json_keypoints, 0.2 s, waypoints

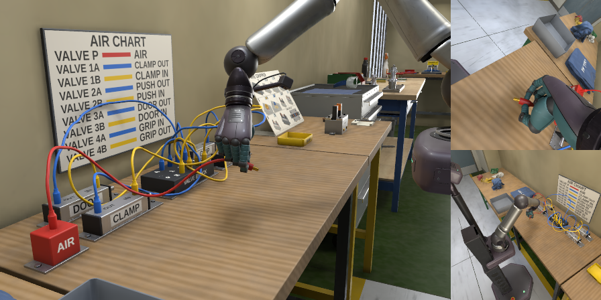R 482 206 115, 3 -18 -98, -27 94 -18, 3, tips 17 34 106, 19 57 108, 7 45 62, -10 43 56, -22 42 51. Base. Camera 126 967 366, 45 -86 -24, -89 -46 -2
{"arm": {"points": [477.8, 228.5, 233.1, 484.6, 195.8, 117.3, 478.5, 217.1, 113.1], "thumb": [17.4, 33.8, 106.2], "index": [19.2, 57.4, 108.2], "middle": [6.5, 45.2, 62.5], "ring": [-10.3, 43.1, 55.6], "little": [-21.9, 41.6, 50.5]}, "base": [0.0, 0.0, 0.000]}

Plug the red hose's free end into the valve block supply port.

{"arm": {"points": [501.6, 221.4, 243.3, 527.7, 191.1, 129.8, 524.7, 210.4, 125.7], "thumb": [18.8, 49.5, 97.5], "index": [21.5, 41.5, 98.2], "middle": [6.6, 45.2, 62.4], "ring": [-10.5, 43.4, 55.4], "little": [-21.5, 41.6, 50.4]}, "base": [-0.1, -0.1, 0.000]}
